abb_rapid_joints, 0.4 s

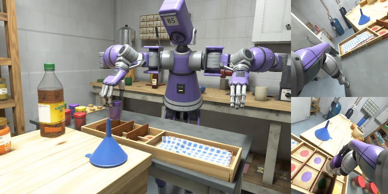R joints 114 43 -82 94 54 -82 68, 623 -198 153, -1 0 -100, 96 -29 -1, 48, tips 16 15 124, 21 77 125, 3 78 125, -12 71 121. L joints 119 78 -88 126 62 -63 49, 493 268 162, 9 0 -100, -99 11 -9, 96, tips 15 12 123, 21 -106 124, 4 -106 125, -12 -107 121. Torso joints 416. Base. Camera 1385 151 333, -94 -27 -18, -28 96 3
T_ROB_R: MoveAbsJ [114.1,43.3,-81.7,94.0,54.4,-81.9,67.7], vmax, fine, tool0;
T_ROB_R: g_MoveTo 47.8;
T_ROB_R: Set_thumb [15.7,14.7,124.3];
T_ROB_R: Set_index [21.2,77.4,125.3];
T_ROB_R: Set_middle [3.3,77.5,125.1];
T_ROB_R: Set_ring [-12.3,70.9,121.5];
T_ROB_L: MoveAbsJ [119.1,78.1,-87.9,126.5,62.1,-62.8,48.7], vmax, fine, tool0;
T_ROB_L: g_MoveTo 96.0;
T_ROB_L: Set_thumb [15.3,12.1,123.0];
T_ROB_L: Set_index [21.1,-106.2,124.0];
T_ROB_L: Set_middle [4.1,-106.3,125.2];
T_ROB_L: Set_ring [-12.3,-107.2,121.4];
Set_torso [415.8];
Set_base [0.0,0.0,0.0];

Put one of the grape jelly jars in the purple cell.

T_ROB_R: MoveAbsJ [113.4,32.4,-81.7,82.7,52.0,-80.8,67.6], vmax, fine, tool0;
T_ROB_R: g_MoveTo 33.1;
T_ROB_R: Set_thumb [17.1,45.2,116.8];
T_ROB_R: Set_index [20.3,56.6,120.4];
T_ROB_R: Set_middle [4.0,65.9,122.2];
T_ROB_R: Set_ring [-12.3,71.0,121.5];
T_ROB_L: MoveAbsJ [119.1,78.1,-87.9,126.5,62.1,-62.7,48.7], vmax, fine, tool0;
T_ROB_L: Set_thumb [15.2,11.8,123.2];
T_ROB_L: Set_index [21.0,-106.1,124.0];
T_ROB_L: Set_middle [4.1,-106.5,125.2];
T_ROB_L: Set_ring [-12.2,-107.3,121.4];
